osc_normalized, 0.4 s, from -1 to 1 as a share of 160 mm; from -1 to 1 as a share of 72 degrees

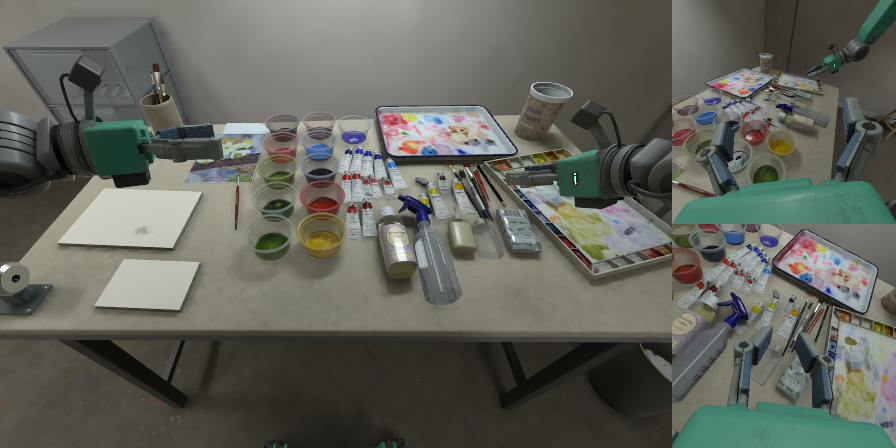R 526 -325 167, 73 30 -61, 37 -93 -1, 31. L 483 151 268, 36 -92 -14, -85 -39 34, 116. Base. Camera 123 -1 488, 68 -1 -74, -2 -100 0

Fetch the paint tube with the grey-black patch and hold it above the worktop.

[0.348, 0.165, -0.085, -0.027, 0.146, -0.170, 0.47, 0.000, 0.005, -0.001, 0.000, 0.000, 0.000, -1.00, 0.000, 0.000, 0.000]
